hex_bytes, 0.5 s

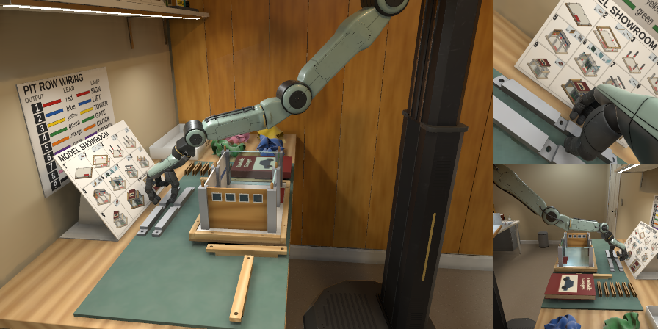R -302 542 1114, 0 100 0, -99 0 15, 36, tips 19 29 148, 31 84 150, 8 84 150, -13 48 79. Base. Camera 581, -1 36 93, 100 3 0

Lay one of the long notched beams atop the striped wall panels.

80681D7B9800800800C398018397F97F97DD7F98007D47FA800800800800800800
